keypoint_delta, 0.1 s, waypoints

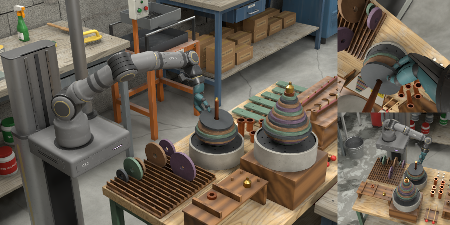R 115 919 1721, 53 36 -77, -20 93 29, 7, tips 13 30 104, 18 49 106, 4 50 106. Base. Camera 1089, -2 47 88, 100 4 0

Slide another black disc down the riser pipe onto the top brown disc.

R500499500500495498499504501t500498500i500501500m499500500 B501499500
